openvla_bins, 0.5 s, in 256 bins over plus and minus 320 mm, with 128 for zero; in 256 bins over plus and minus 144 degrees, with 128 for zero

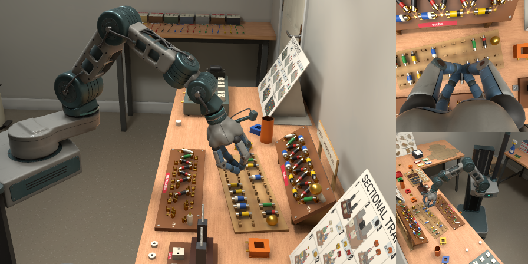R 122 98 1346, 42 83 36, -72 55 -43, 7, tips 0 -10 153, 7 0 152, 0 16 156, -17 0 156. Base. Camera 794, 1 -90 -44

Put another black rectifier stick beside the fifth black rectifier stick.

73 147 120 132 146 132 0 128 128 128 128 128 128 128 128 128 128 128 128 128 128 128
